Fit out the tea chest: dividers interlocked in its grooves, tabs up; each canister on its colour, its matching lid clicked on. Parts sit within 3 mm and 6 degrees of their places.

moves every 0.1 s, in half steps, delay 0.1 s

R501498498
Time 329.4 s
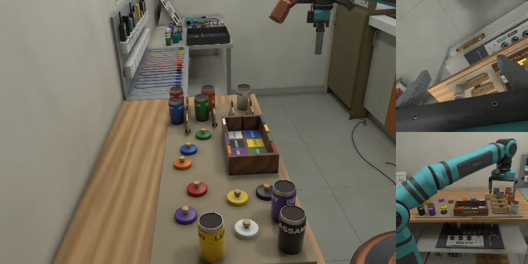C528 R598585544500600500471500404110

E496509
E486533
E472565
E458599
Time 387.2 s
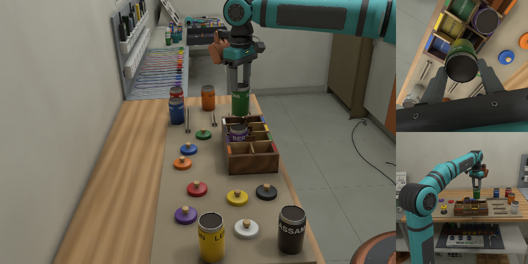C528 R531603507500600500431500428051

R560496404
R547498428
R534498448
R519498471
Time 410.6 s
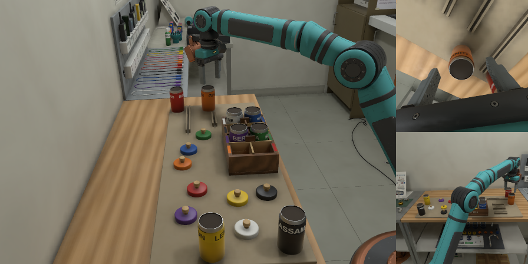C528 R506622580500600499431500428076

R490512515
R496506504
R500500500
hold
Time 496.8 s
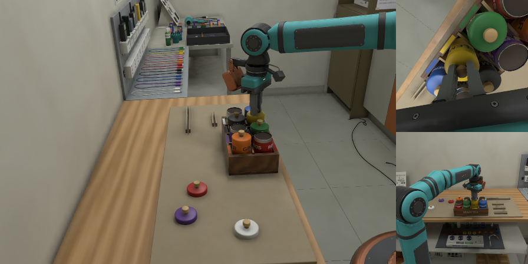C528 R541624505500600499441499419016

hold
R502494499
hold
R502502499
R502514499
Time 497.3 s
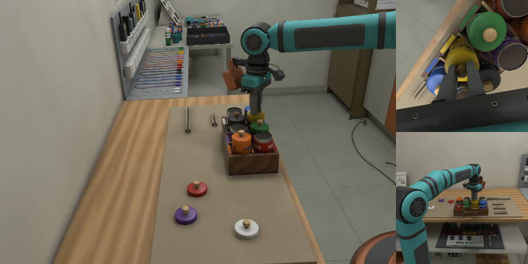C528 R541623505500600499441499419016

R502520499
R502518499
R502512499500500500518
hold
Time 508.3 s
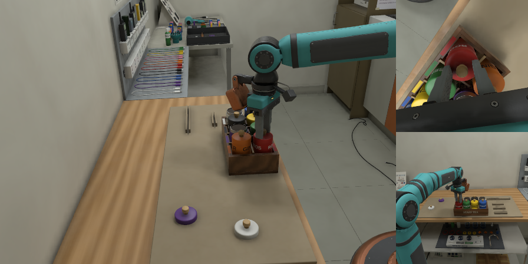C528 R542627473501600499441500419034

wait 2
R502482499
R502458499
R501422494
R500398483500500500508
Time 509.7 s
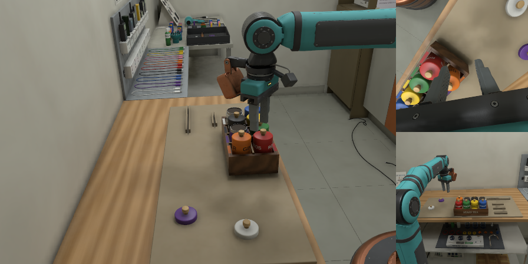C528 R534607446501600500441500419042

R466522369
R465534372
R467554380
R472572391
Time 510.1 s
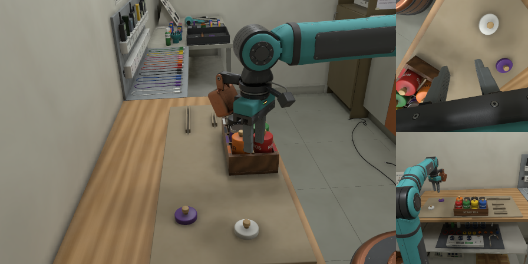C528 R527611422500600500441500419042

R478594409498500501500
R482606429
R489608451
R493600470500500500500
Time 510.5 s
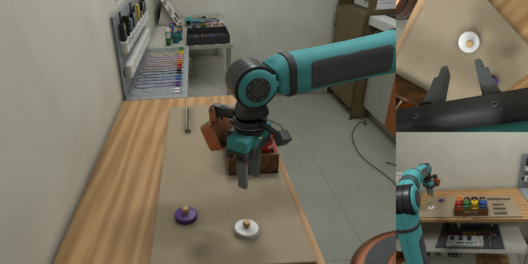C528 R524624409500600500441500419042

R499576486
R501552494
R502528499
hold
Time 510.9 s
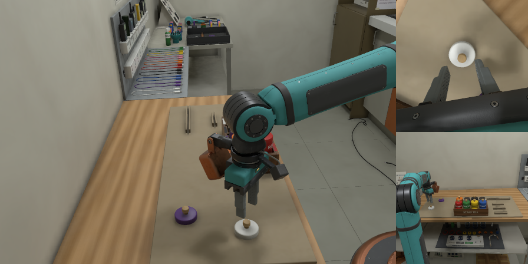C528 R523639405501600500441500419042

hold
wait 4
R502498503
hold
hold
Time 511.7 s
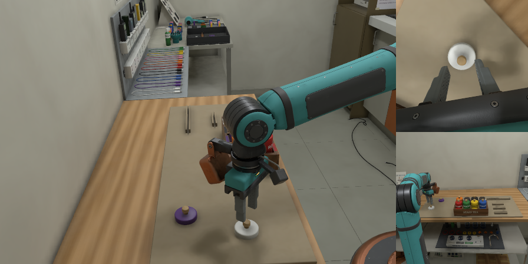C528 R523640405500600500441500419042

hold
R504510502
R504524502
R504538502
R501546502
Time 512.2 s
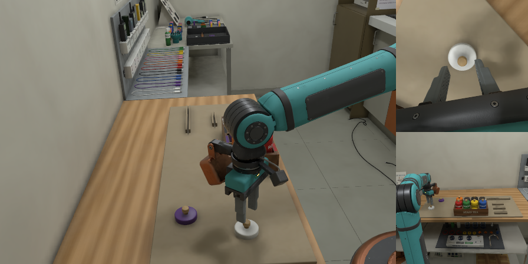C528 R523642405500600500441500419042

R501542502
R501530502
R503516500
hold
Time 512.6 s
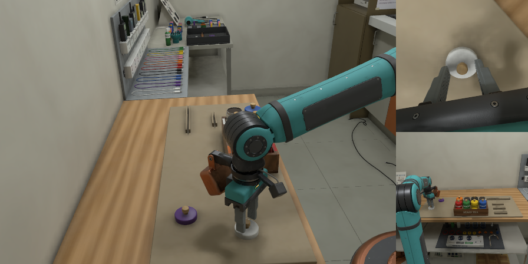C528 R523649405501600500441500419042

hold
R501498502500500503460
R501498502500500503460
R502496503500500500465
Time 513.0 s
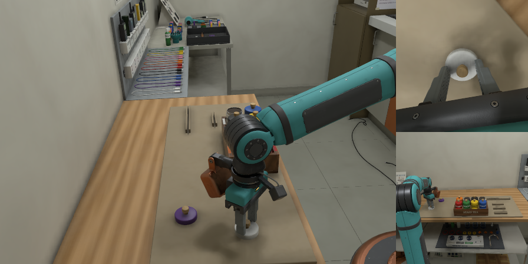C528 R523650405500600500441500419035

R503496500500500500500
hold
R503498500
hold
hold
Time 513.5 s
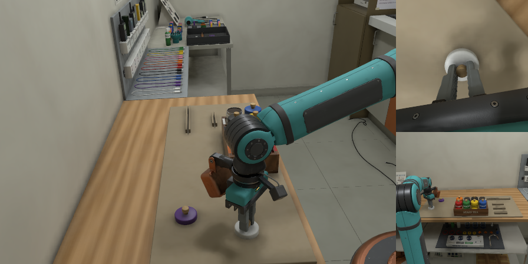C528 R523650405500600500441500419016

R501476502
R501452504
R503416515
R504392529
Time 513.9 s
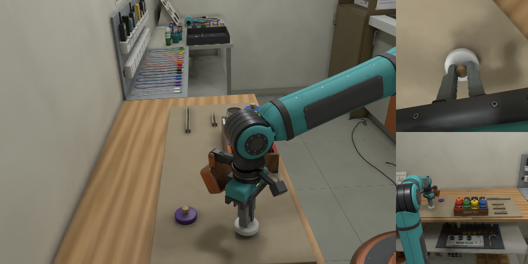C528 R523646405500600500441500419016

R505382551
R505384571
R505398591
R505410608
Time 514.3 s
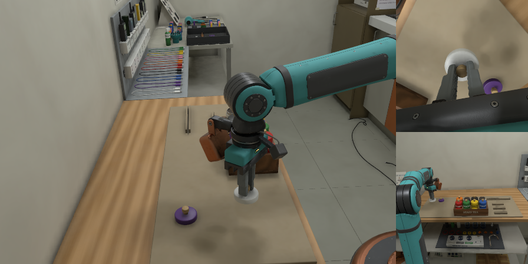C528 R523628414500600500441500419016

R506426620
R506440627
R505452632
R506460637
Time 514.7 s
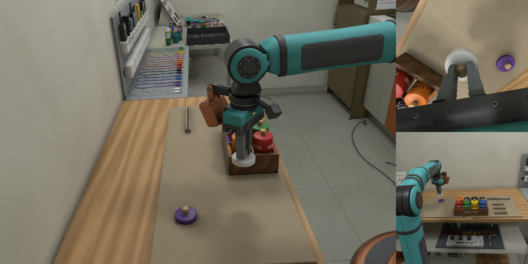C528 R523615436500600499441499419016

R506468640
R507476641
R507482641
R507486641
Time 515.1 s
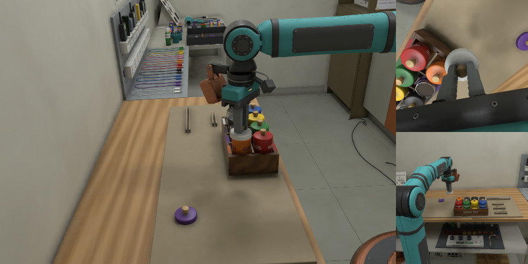C528 R524611455500600499441499419016

R505490642
R505494642
R505498642
R505498642
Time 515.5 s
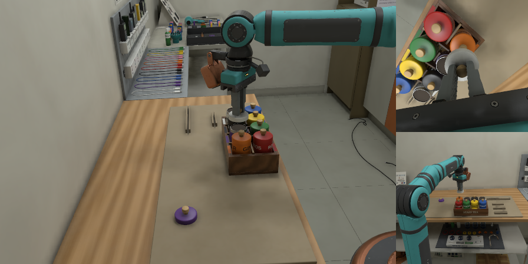C528 R525610481500600499441499419016

R505500642
R504500641
R504506641
R504518634
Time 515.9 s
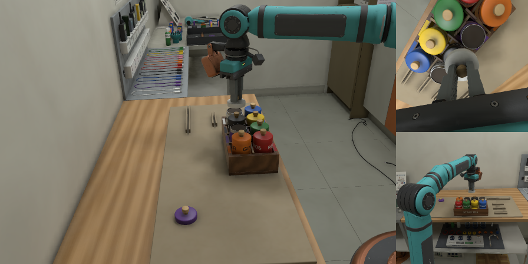C528 R525610505500600499441499419016

R505538608
R504556574
R504558539
R502546516
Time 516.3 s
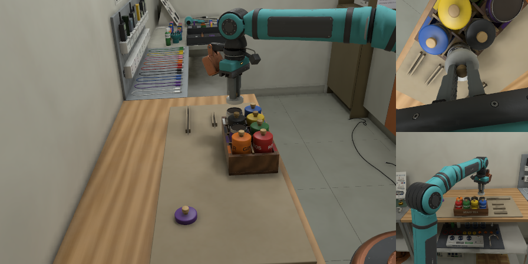C528 R525616519500600499441499419016

R501528504
hold
hold
hold
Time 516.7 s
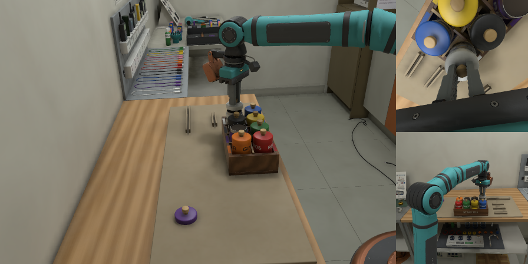C528 R525621520500600500441500419016

hold
hold
R500498497
R501498494
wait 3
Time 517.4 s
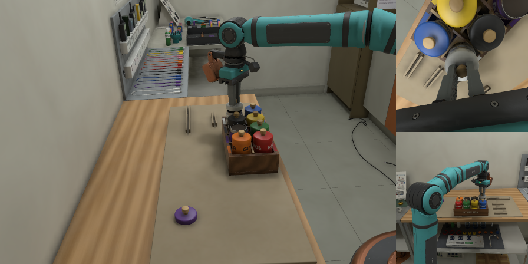C528 R525621520500600500441500419016

hold
R500506497
R499512498
R499520498
R502522499
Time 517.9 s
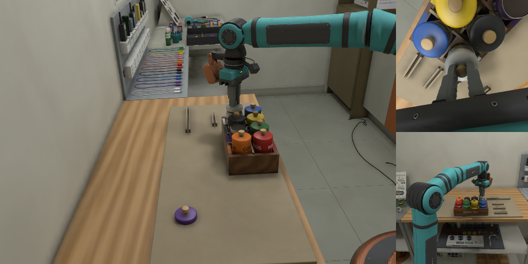C528 R525623520500600500441500419016

R502526499
R502526499
R502526499
R502528499
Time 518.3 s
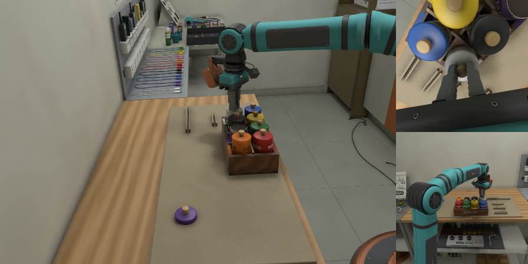C528 R525626520499600500441500419016

R500522497
R500510497
R500498497
R500486497
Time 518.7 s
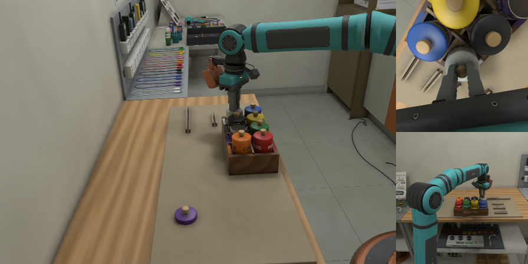C528 R525627520500600500441500419016

R500478497498500501500
R503474498
R503478498
hold
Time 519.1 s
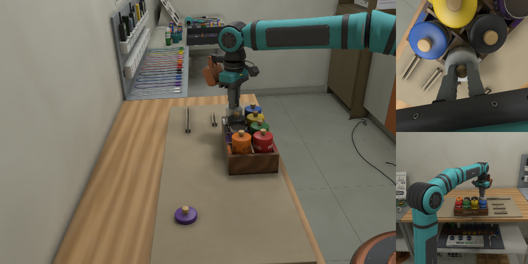C528 R525624520499600500441499419016

hold
R502496499
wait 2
R502508499
R502520499
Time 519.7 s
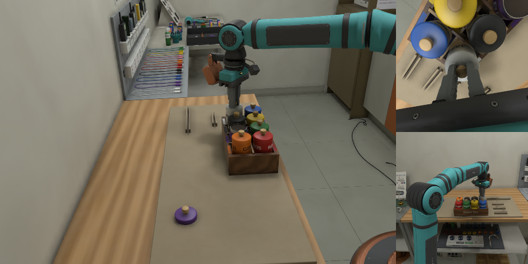C528 R525624520499600499441499419016

R502522499
R502514499500500500518
hold
R502502499
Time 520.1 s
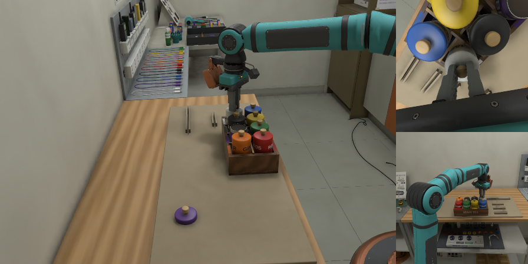C528 R525626520500600499441499419028

hold
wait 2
R502478499
R500452497
R499414488
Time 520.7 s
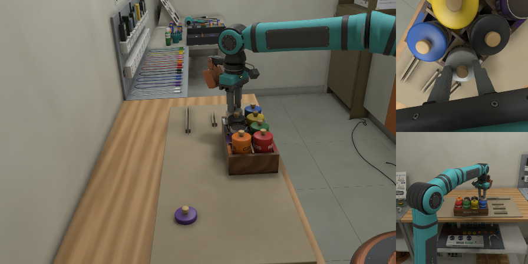C528 R525625520500600499441499419034

R493392473500500500508
R479402438
R465430404
R455462377
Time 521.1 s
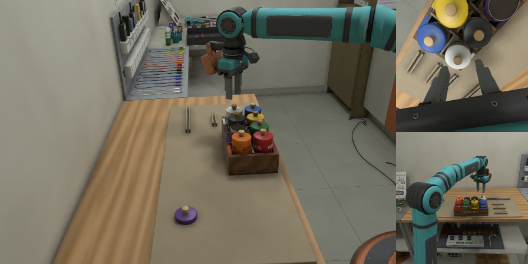C528 R524612516499600500441499419042

R451482365
R450492361
R449496359
R449498359
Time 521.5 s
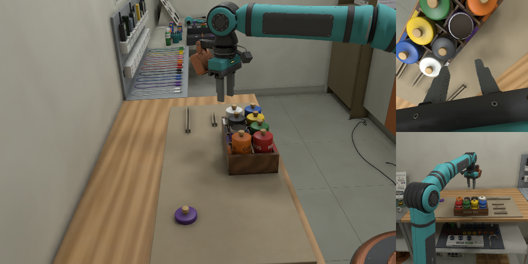C528 R516607496500600500441500419042

R449498359
R449500359
R449502359
R449508359
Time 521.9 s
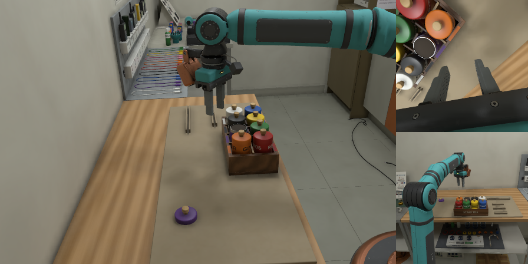C528 R506607470500600500441500419042

R450516361
R451524362
R451532365
R451544369
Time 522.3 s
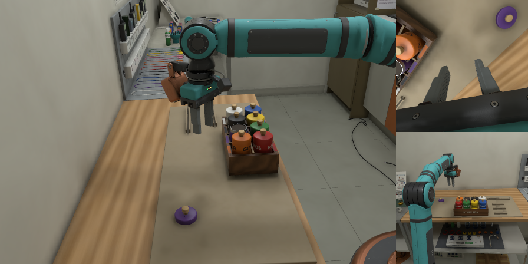C528 R498609450500600500441500419042

R455560377
R460578388
R466594403
R475602429
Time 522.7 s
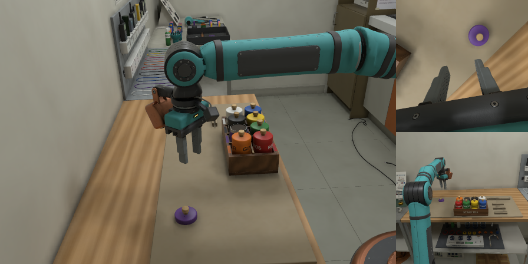C528 R489621427500600500441500419042

R483602453
R494582475
R499560488
R502534496
